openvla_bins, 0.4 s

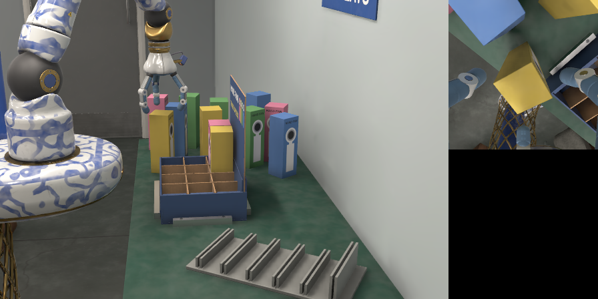R -176 -124 1608, 0 95 31, 33 29 -90, 92, tips 0 -54 146, 47 27 146, -47 27 146. Base. Camera 569, 0 -95 -31

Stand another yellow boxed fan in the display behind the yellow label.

128 130 129 127 128 128 153 128 131 128 124 126 128 132 126 128 128 128 128
